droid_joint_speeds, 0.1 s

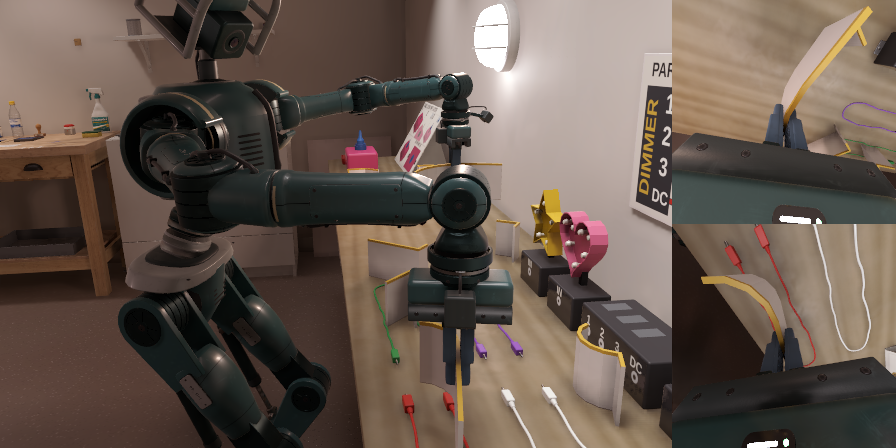R joints 84 57 -81 55 -95 91 -94, 535 -507 134, 0 -1 -100, 100 4 0, 5. L joints 96 52 -90 86 93 -96 51, 512 308 199, -1 0 -100, 28 -96 -1, 5. Torso joints 360. Base. Camera 542 -1107 494, -22 93 -28, 97 22 -5

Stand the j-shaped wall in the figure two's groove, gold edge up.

[0.33, -0.04, 0.07, 0.08, -0.04, 0.38, 0.46, 0.94, 0.01, 0.43, 0.00, 0.05, -0.05, -0.05, 0.97, 0.94, 0.002, 0.000, 0.000, 0.00]
